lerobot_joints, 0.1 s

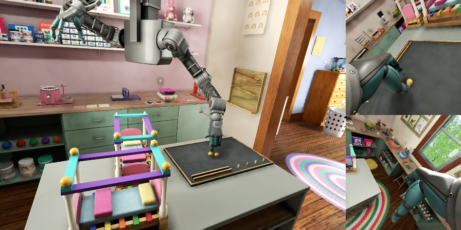R joints 112 15 -91 92 -104 85 -102, 544 49 517, 0 0 -100, 100 0 0, 96, tips 15 -12 123, 21 106 124, 4 106 125, -13 107 122. L joints -44 18 46 104 48 -45 -11, 205 632 55, 0 0 -100, -88 -48 0, 20, tips 15 -22 124, 15 -70 125, 7 -44 74, -10 -40 66. Torso joints 604. Base. Camera 1006 909 507, -79 -51 -34, -56 82 6
{"right_j1.pos": 112.4, "right_j2.pos": 15.0, "right_j3.pos": -91.4, "right_j4.pos": 92.4, "right_j5.pos": -104.3, "right_j6.pos": 85.5, "right_j7.pos": -101.9, "right_grip.pos": 100, "right_thumb_x.pos": 14.9, "right_thumb_y.pos": -12.0, "right_thumb_z.pos": 123.1, "right_index_x.pos": 21.1, "right_index_y.pos": 105.6, "right_index_z.pos": 124.2, "right_middle_x.pos": 3.9, "right_middle_y.pos": 106.3, "right_middle_z.pos": 125.3, "right_ring_x.pos": -12.6, "right_ring_y.pos": 106.7, "right_ring_z.pos": 121.6, "left_j1.pos": -44.3, "left_j2.pos": 18.1, "left_j3.pos": 46.2, "left_j4.pos": 103.6, "left_j5.pos": 48.4, "left_j6.pos": -44.6, "left_j7.pos": -11.4, "left_grip.pos": 20, "left_thumb_x.pos": 15.1, "left_thumb_y.pos": -22.5, "left_thumb_z.pos": 124.2, "left_index_x.pos": 15.1, "left_index_y.pos": -70.5, "left_index_z.pos": 125.3, "left_middle_x.pos": 6.5, "left_middle_y.pos": -43.8, "left_middle_z.pos": 73.9, "left_ring_x.pos": -9.8, "left_ring_y.pos": -40.1, "left_ring_z.pos": 65.6, "t1.pos": 604.1, "forward.pos": 0.0, "left.pos": 0.0, "turn_left.pos": 0.0}

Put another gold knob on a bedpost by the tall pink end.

{"right_j1.pos": 112.4, "right_j2.pos": 15.0, "right_j3.pos": -91.4, "right_j4.pos": 92.4, "right_j5.pos": -104.3, "right_j6.pos": 85.5, "right_j7.pos": -101.9, "right_grip.pos": 100, "right_thumb_x.pos": 14.9, "right_thumb_y.pos": -12.0, "right_thumb_z.pos": 123.1, "right_index_x.pos": 21.1, "right_index_y.pos": 105.6, "right_index_z.pos": 124.2, "right_middle_x.pos": 3.9, "right_middle_y.pos": 106.3, "right_middle_z.pos": 125.3, "right_ring_x.pos": -12.6, "right_ring_y.pos": 106.7, "right_ring_z.pos": 121.6, "left_j1.pos": -43.5, "left_j2.pos": 18.0, "left_j3.pos": 45.0, "left_j4.pos": 101.4, "left_j5.pos": 48.3, "left_j6.pos": -42.9, "left_j7.pos": -12.5, "left_grip.pos": 20, "left_thumb_x.pos": 15.3, "left_thumb_y.pos": -22.5, "left_thumb_z.pos": 124.2, "left_index_x.pos": 15.0, "left_index_y.pos": -70.6, "left_index_z.pos": 125.3, "left_middle_x.pos": 6.5, "left_middle_y.pos": -42.9, "left_middle_z.pos": 73.0, "left_ring_x.pos": -9.9, "left_ring_y.pos": -40.5, "left_ring_z.pos": 64.9, "t1.pos": 604.1, "forward.pos": 0.0, "left.pos": 0.0, "turn_left.pos": 0.0}
